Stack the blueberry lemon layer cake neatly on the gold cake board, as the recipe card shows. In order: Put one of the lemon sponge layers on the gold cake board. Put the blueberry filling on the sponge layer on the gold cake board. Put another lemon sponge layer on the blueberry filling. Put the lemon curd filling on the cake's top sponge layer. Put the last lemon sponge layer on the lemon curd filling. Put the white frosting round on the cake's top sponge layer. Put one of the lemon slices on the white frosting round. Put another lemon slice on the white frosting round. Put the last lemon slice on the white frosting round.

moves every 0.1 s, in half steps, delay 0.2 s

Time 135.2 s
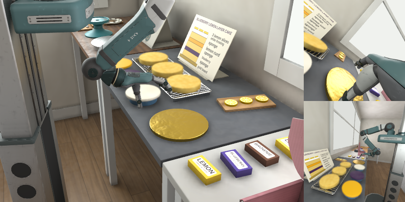C528 R501632500547588509588453507096t515488623i521606624m504606625e514536497

hold
R504500512500494504500
R509502534498486510500
R516504559497478516500
R521506583495472520500
R525506597493468524500
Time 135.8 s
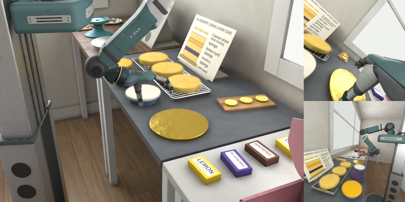C528 R502633505542590511589457514096t515488623i521606624m504606625e514533501

R526504605491468528500
R526504609489470528500
R524506609487472526500
R524506611487474526500
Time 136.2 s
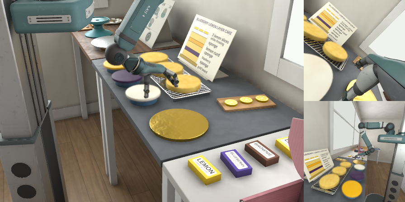C528 R507635526522597513590475536096t515488623i521606624m504606625e510515520

R524506611485476525500
R524506611483478523500
R524506611483480523500
R522506607483484521500
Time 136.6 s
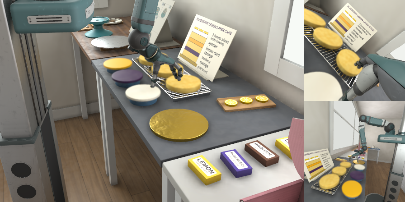C528 R512636549502600505584496555096t515488623i521606624m504606625e500499533

R518506599483486519500
R515506581487488516500
R510504556490492512500
R505502532
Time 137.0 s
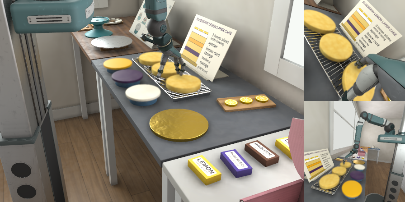C528 R517638571487599492575515564096t515488623i521606624m504606625e492495541

hold
R498500500500500500500
hold
R500500500
Rt500499499i500502499
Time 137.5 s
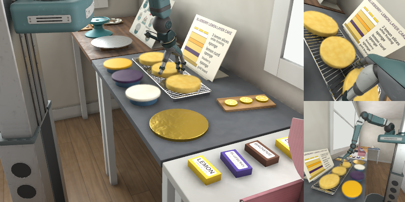C528 R518638576483598488573521565096t515488623i521606624m504606625e490496544

Rt500492497i500509496m500505498
Rt499485492i500517490m500512493
Rt501480487i500522484m500520486
Rt501483486i500517487m500514488
Rt499491491i500510490m500510491
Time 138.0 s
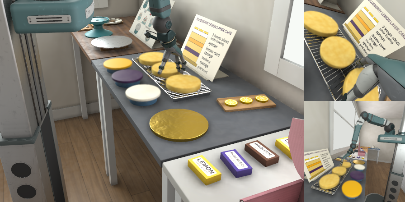C528 R518638576483598488573521565096t515480620i521612621m504612623e490496544

Rt499496495i500504495m500506495
hold
hold
R500512498
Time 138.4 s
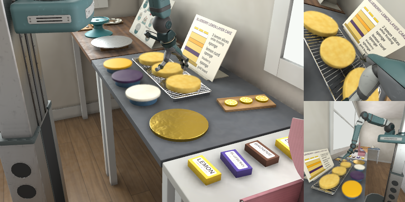C528 R518638576483598488573521565096t515464607i521630608m504628610e490496544

R500528496
R500536492
R498536488
R497526476500500498500
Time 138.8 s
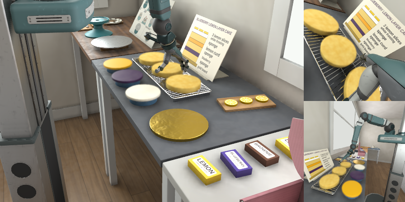C528 R518641576483598488573521565096t515464606i521630607m504630608e491499544

R493512462498498498500
R492502452498498498500
R490500448496498498500
R490500446
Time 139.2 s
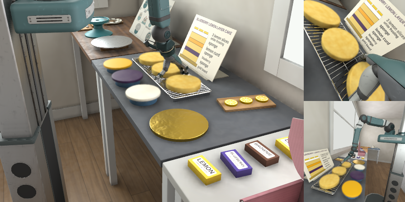C528 R517647572484598487573520565096t515464606i521630607m504630608e493503543

R490500446496500498500
R492500452
R495500460498500498500
R499494480
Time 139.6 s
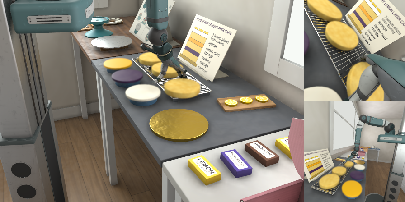C528 R515647560486598485573521565096t515464606i521630607m504631608e496502540

R502484504
R504468512
R502452506
R500450500
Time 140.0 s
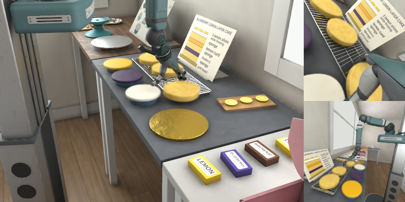C528 R514645556487598484573521565096t515464606i521630607m504630608e497500538

R500458498
R500474500
R500490500
hold
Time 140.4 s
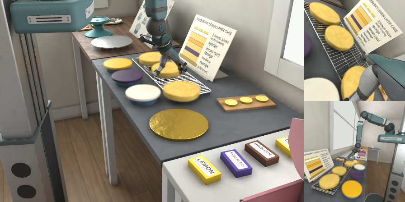C528 R514635556487598484573520565096t515464606i521630607m504630608e495490537

hold
Rt492504505i502495505m500495506
Rt491512510
Rt491512509i501489507m500489506
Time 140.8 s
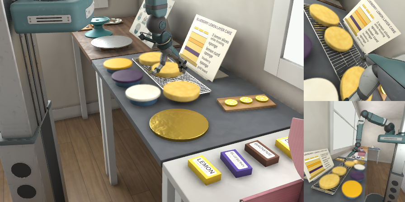C528 R514634556487598484573521565096t514464606i521629607m504630608e494489536

Rt489512505i501485507m499488505
Rt490508503i504492506m498493506
Ri503494504m498494505
Ri501494504m499493505
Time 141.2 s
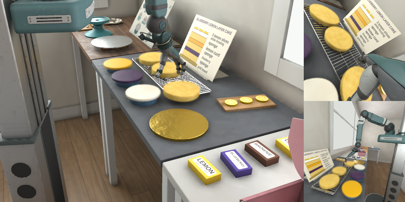C528 R514634556487598484573521565096t501478616i523615616m503617617e494489536

Ri500491504m500490504
Ri499491504m500490504
Ri499490504m500489504
Ri499490503m500489503
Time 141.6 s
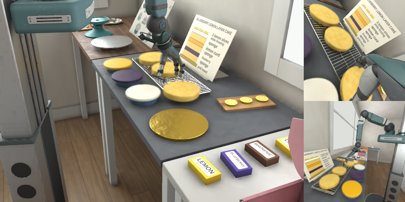C528 R514634556487598484573521565096t496481617i526607621m502608623e494489536

Ri499489503m500488503
R502500498500504502500i499488502m501488502
R510500492502514506500i499489502m501488501
R519500483504526510500i499489501m501488500
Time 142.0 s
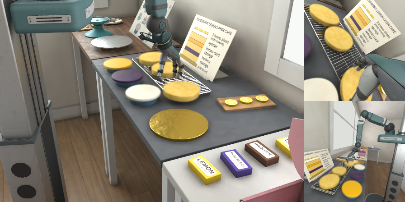C528 R514634556487598484573521565096t496481617i524594626m502594627e494489536

R529500471503542516500i499489501m500488500
R537500463505554520500i499489501m500489500
R543500460505562522500i499489500m500489500
R546500456505566522500i499488500m501489500
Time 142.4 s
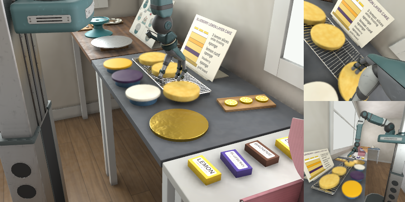C528 R518634552474596491584527546083t496482617i523580627m503579628e497489533

R548500454505566522500i499488499m501489499
R546500452503566520500i499488498m501488498
R544502452503566520500i499490498m500491498
R544502452501566520500
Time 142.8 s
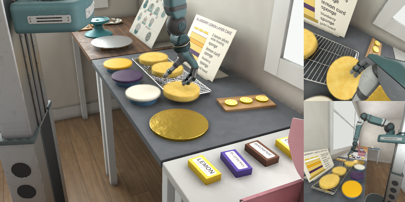C528 R527634544459590512591541503068t496482617i522565627m504565627e502490524

R542504453501566520500
R538508457499566518500
R531514463499562518500
R525518471497556516500
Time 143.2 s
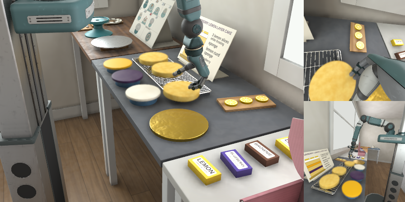C528 R536635535457584535574554461061t496481617i521557625m504558626e507492516

R515520483498540512500
R506518492498526506500
R502512498500514504500
R500504500500506502500
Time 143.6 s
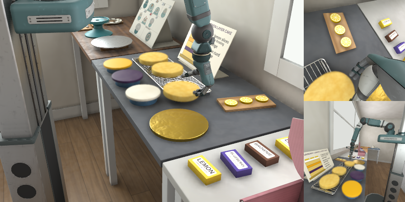C528 R541638531463580547551560438061t496481617i521557625m504558626e510497511

hold
hold
hold
R498518500
R498536502
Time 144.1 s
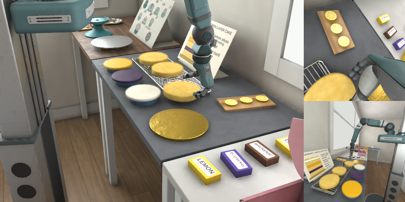C528 R541639530465580549546560435061t496481617i521557625m504558626e511499511

R498542504
R498540504
R494538504
R494532508
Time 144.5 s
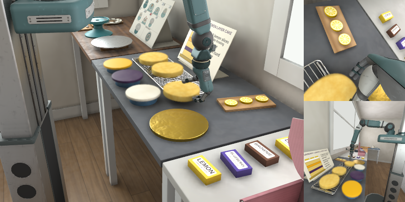C528 R541645531465580549546560435061t496481617i521557625m504558626e512504512

R489520518
R481510525
R477504527m500501500
R479502527m500503501
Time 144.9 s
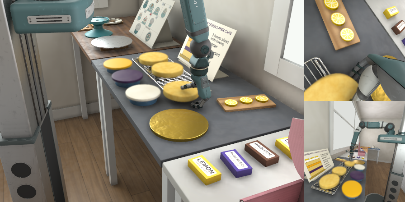C528 R540652533465580549546560435060t496481617i521557625m504556625e512510514

R485502519m500505501
R492500512m500506502
R496492506m500507503
R496484502
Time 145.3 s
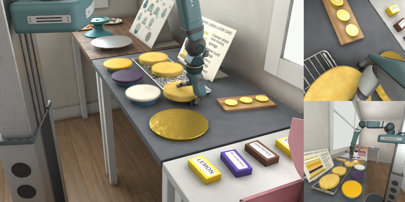C528 R536652538465580549546560435060t496481617i521557625m504556625e510510518

R498476502m500502501
R500470502m500497499
R498468502m500495498
R498470502
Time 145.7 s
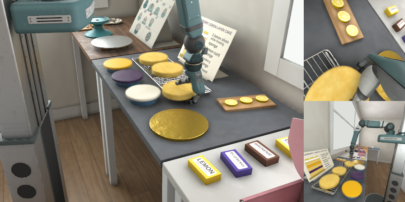C528 R535649539465580549546560435063t496481617i521557626m504562627e510507518

R498482502
R500492500
hold
hold
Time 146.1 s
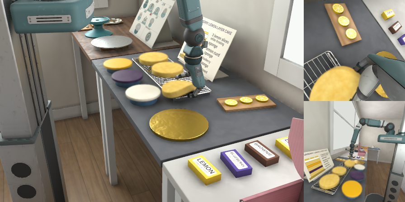C528 R535643539465580549546560435062t496481617i521557626m504558626e509501518

R496494504t519511507i500506500m500505500
R494486510500498500500t519517507
R496484508
R498486504500500500500t504507502
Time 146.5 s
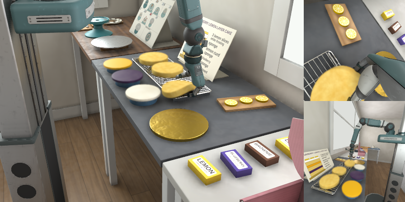C528 R534642540465580549546560435059t507486621i521561626m504561626e508501519

R498488502t501508500
R498488504t500512500
R498488504
R498488502t500511500
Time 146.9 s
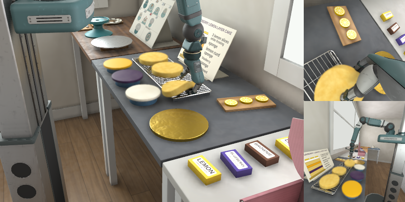C528 R534639541465580549546560435048t515501625i521564626m504564626e507498519

R498490502t500513500
R498490502t500514500
R498490504t500514500
R498490504500502500500t500502499i500497499m500497499
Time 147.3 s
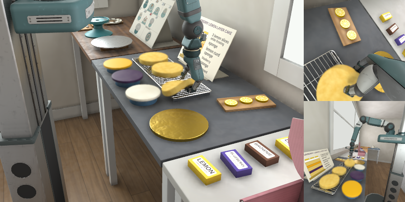C528 R533637541465580549546560435032t515516625i521564626m504564626e507496520

R498490502t500504499i500492499m500494499
R498490502t500502500i500498500m500499500
R496490504t501507499i500498499m500499499
R496488504t501508499i500498499m500499499
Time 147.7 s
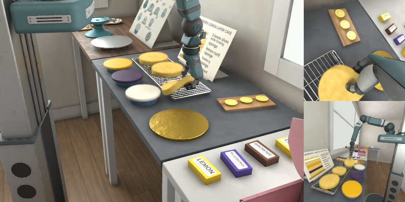C528 R533635542465580549546560435022t515524624i521560625m504561626e506494520

R496482508i500496499m500497499
R492476512
R487470516t500504499
R485464519
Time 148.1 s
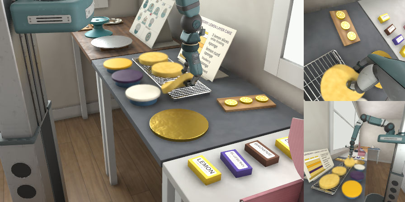C528 R532632544465580549546560435017t516529624i521560625m504561625e505491521

R483452523t500502500
R483442525t500501500i500499500
R485438515
R490442502t500501500
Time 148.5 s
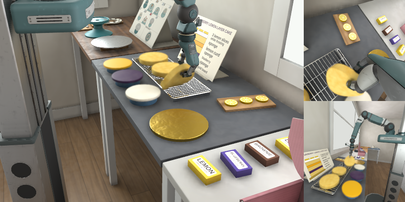C528 R529623548466580549546560435016t516529624i521560625m504560625e501484523

R491460476500506500500
R490480448500510500500
R485494421500514500500
R483504403500520500500
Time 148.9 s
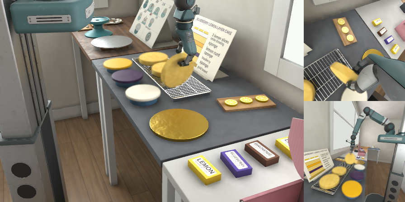C528 R526613546467580550544560433017t516528624i521560626m504560625e496474521

R482508395500524502500t500501500
R482508395500524502500
R484508401500522500500
R483506413500522500500
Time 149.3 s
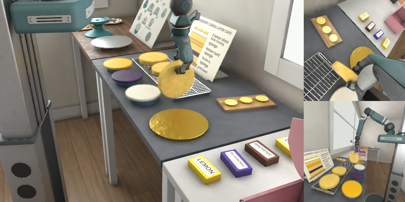C528 R523614526475580555533560427018t515528625i521560626m504560625e498470510

R486504435500518500500
R491504460500512500500
R497502480
R498500492
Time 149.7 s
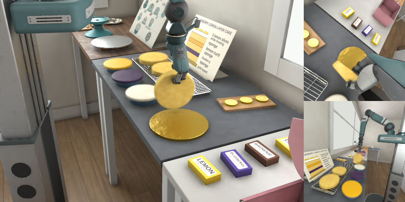C528 R520615509483580558523560423018t515528625i521561626m504560625e501470498

hold
R500498498
hold
hold
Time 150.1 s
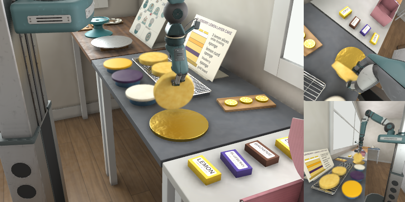C528 R520616507484580558522560423018t515528625i521560626m504560625e501470496

hold
hold
hold
hold
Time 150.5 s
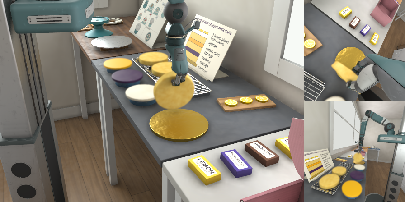C528 R520615507484580558522560423018t515528625i521560626m504560625e501470496

hold
hold
hold
hold
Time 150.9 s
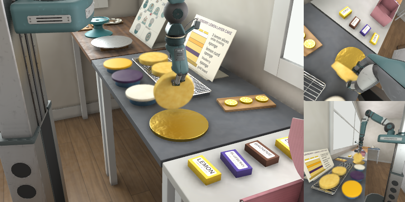C528 R520615507484580558522560423018t515528625i521560626m504560625e501470496

hold
R500512500
R502526496
R504526486m500499500
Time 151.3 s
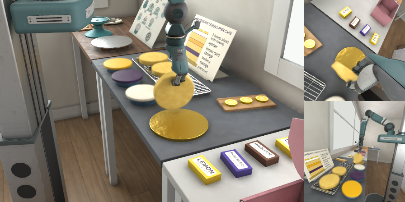C528 R520616507484580558522560423018t515528625i521560626m504560625e501470496

R507520474
R509518462
R512520454
R512522454
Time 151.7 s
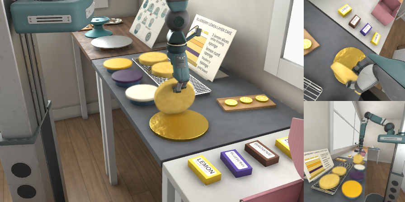C528 R521621504484580558522560423018t515528625i521560626m504560625e505474494

R512526456
R511530460
R511534462
R509538464
